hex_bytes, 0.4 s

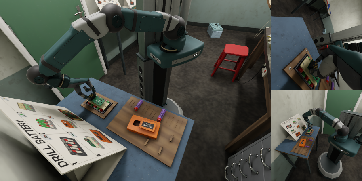R -272 464 423, 36 90 -23, 52 1 85, 12, tips 16 28 124, 15 65 125, 6 45 63. Base. Camera 522, -6 72 69, 100 8 0

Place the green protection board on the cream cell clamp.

8168058267F97FF80BFFF800800800800800800800800800800800800
